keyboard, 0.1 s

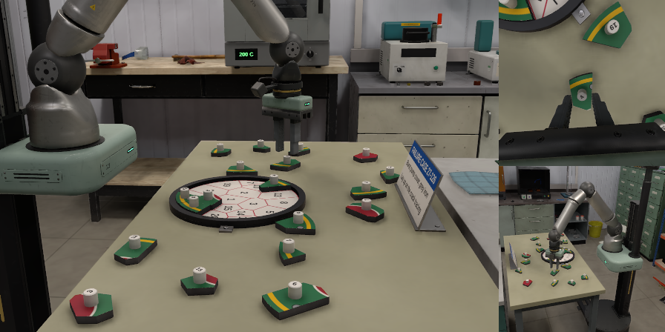R 81 305 1191, 0 100 0, -74 0 68, 32. Base. Camera 354, -1 28 96, 100 2 0

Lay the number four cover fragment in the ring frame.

> f6 w1
